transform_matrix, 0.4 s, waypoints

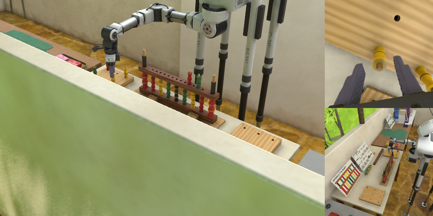R 611 -373 101, 0 0 -100, -76 -65 0, 44. Base. Camera 1873 991 1139, -64 -52 -57, -63 78 0
matrix: 0.647 -0.762 0.004 0.611 -0.762 -0.647 0.001 -0.373 0.002 -0.003 -1.000 0.101; gripper: 0.044
base: 0.000 0.000 0.000

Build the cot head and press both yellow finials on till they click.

matrix: 0.647 -0.762 0.002 0.610 -0.762 -0.647 0.000 -0.373 0.002 -0.002 -1.000 0.065
